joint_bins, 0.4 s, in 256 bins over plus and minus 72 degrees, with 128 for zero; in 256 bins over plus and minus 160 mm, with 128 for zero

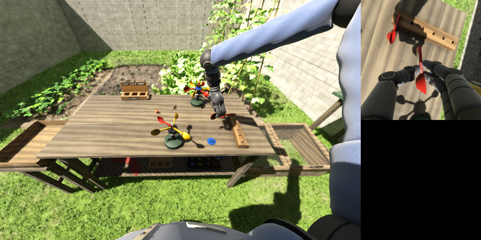R joints 120 29 -132 105 -77 18 -36, 730 -289 979, -11 -29 -95, -97 -17 16, 0, tips 0 -11 176, 15 12 177, -15 11 178. Torso joints 690. Base. Camera 139 -9 1509, 72 -3 -70, -5 -100 0

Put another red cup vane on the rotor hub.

139 118 131 145 135 130 127 0 128 128 128 128 128 128 128 128 128 127 128 128 128
